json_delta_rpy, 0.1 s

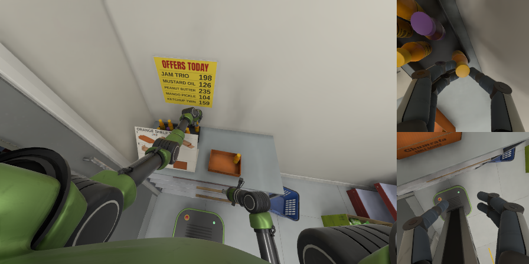R 264 -158 161, 15 -15 -98, -25 -96 11, 53, tips 0 -36 145, 12 34 147, -12 34 147. L 773 128 117, 17 0 -99, 85 -50 15, 17, tips 0 18 145, 12 -20 147, -12 -13 147. Base. Camera 105 11 948, 57 9 -82, 16 -99 0

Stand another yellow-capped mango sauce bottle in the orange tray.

{"right": {"grip": 0.43}, "left": {"position": {"x": 0.1, "y": -0.2, "z": 3.9}, "grip": 0.01, "index": {"index_x": 0.0, "index_y": 1.0, "index_z": -0.2}, "middle": {"middle_x": 0.0, "middle_y": 1.0, "middle_z": 0.1}}}
